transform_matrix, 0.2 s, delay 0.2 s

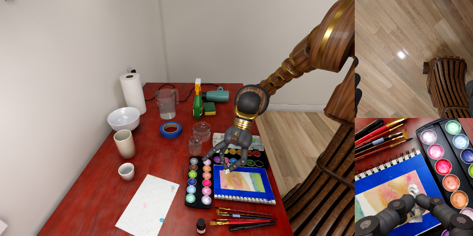R 446 -277 827, 47 17 -87, 44 -90 6, 0, tips 0 -8 146, 23 88 140, 0 9 148, -23 88 140. L 435 369 1070, 0 0 -100, 0 -100 0, 126, tips 0 76 145, 23 -74 147, 0 -74 147, -23 -74 147. Camera 806 -41 1338, -45 -68 -58, -81 58 -6
right matrix: 0.766 0.438 0.471 0.446 0.408 -0.897 0.169 -0.277 0.497 0.063 -0.865 0.827; gripper: 0.000; thumb: 0.000 -0.008 0.146; index: 0.023 0.088 0.140; middle: 0.000 0.009 0.148; ring: -0.023 0.088 0.140
left matrix: 1.000 -0.001 -0.001 0.435 -0.001 -1.000 -0.001 0.369 -0.001 0.001 -1.000 1.070; gripper: 0.126; thumb: 0.000 0.076 0.145; index: 0.023 -0.074 0.147; middle: 0.000 -0.074 0.147; ring: -0.023 -0.074 0.147

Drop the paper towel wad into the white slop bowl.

right matrix: 0.766 0.438 0.471 0.446 0.409 -0.897 0.170 -0.277 0.497 0.062 -0.866 0.831; thumb: 0.000 0.005 0.141; index: 0.023 0.078 0.145; middle: 0.000 -0.010 0.139; ring: -0.023 0.078 0.145
left matrix: 1.000 0.000 0.000 0.436 0.000 -1.000 -0.001 0.369 0.000 0.001 -1.000 1.070
